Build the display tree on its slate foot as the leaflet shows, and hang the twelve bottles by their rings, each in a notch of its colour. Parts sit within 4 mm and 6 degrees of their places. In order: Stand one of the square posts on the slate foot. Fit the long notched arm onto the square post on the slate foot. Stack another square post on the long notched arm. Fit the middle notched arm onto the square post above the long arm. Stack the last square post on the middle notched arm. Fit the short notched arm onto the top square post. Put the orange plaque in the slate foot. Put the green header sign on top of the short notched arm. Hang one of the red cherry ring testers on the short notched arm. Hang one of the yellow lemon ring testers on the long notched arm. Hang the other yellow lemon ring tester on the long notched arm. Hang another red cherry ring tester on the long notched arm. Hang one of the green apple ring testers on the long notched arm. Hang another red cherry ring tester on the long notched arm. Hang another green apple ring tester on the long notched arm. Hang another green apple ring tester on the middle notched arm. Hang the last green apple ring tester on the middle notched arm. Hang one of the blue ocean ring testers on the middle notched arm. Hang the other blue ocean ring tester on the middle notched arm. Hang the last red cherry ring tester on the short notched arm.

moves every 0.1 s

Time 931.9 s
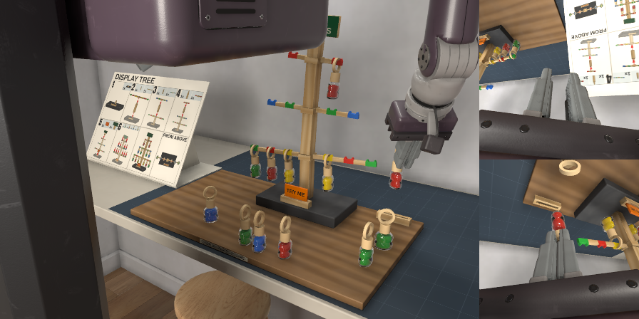C519 R575562433504586550400500508004e569446397 L445527506546587520461500592022e424412472

R491496504499530500500
R489506508500530500500
R490516514500528500500
R493522518500526500500
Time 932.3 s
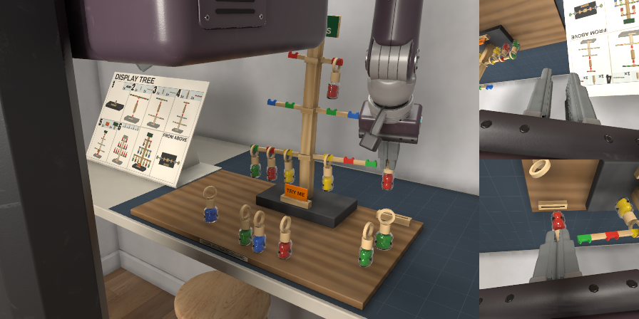C519 R570566438524587544412500548004e556447406 L445527506546587520461499592022e424412472

R496519516500519500500
R498513511500512500500
R500506506500506500500
hold
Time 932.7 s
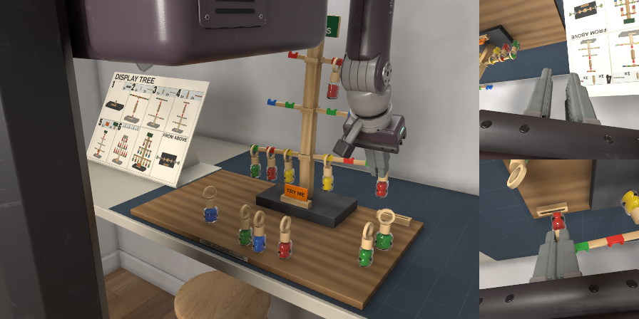C519 R569571442530587539421500561004e549453412 L445527506546587520461500592022e424412472

hold
hold
R498501503501500501500
R495502505501500502500
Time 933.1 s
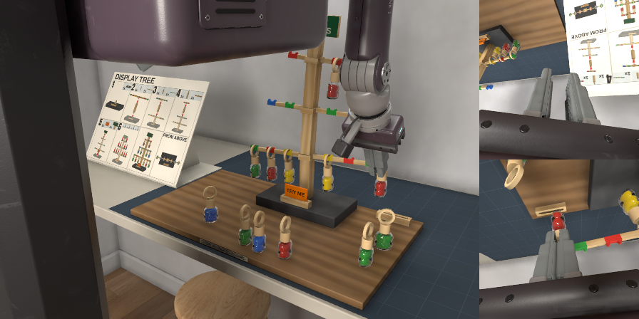C519 R568571442530587540421499562004e548453413 L445527506546587520461500592022e424412472

R492502507
R490502509501500501500
R487502511
R484502513
